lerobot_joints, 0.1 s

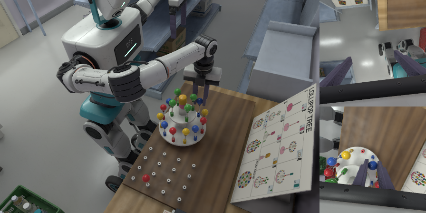R joints 112 17 -103 87 -68 85 -28, 468 -46 154, 0 1 -100, 100 8 0, 26. L joints 138 76 -93 132 129 -113 64, 250 299 259, 0 0 -100, 0 -100 0, 128. Torso joints 356. Base. Camera 612 -690 823, -31 61 -73, 92 40 -6
{"right_j1.pos": 112.4, "right_j2.pos": 17.2, "right_j3.pos": -103.5, "right_j4.pos": 87.0, "right_j5.pos": -68.1, "right_j6.pos": 84.6, "right_j7.pos": -28.3, "right_grip.pos": 20, "left_j1.pos": 137.5, "left_j2.pos": 75.7, "left_j3.pos": -93.2, "left_j4.pos": 131.6, "left_j5.pos": 129.3, "left_j6.pos": -112.6, "left_j7.pos": 63.7, "left_grip.pos": 100, "t1.pos": 355.9, "forward.pos": 0.0, "left.pos": 0.0, "turn_left.pos": 0.0}

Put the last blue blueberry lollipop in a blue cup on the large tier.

{"right_j1.pos": 111.8, "right_j2.pos": 17.3, "right_j3.pos": -103.8, "right_j4.pos": 87.2, "right_j5.pos": -68.6, "right_j6.pos": 84.1, "right_j7.pos": -28.2, "right_grip.pos": 16, "left_j1.pos": 137.5, "left_j2.pos": 75.7, "left_j3.pos": -93.3, "left_j4.pos": 131.5, "left_j5.pos": 129.3, "left_j6.pos": -112.6, "left_j7.pos": 63.7, "left_grip.pos": 100, "t1.pos": 355.9, "forward.pos": -0.2, "left.pos": 0.0, "turn_left.pos": 0.0}
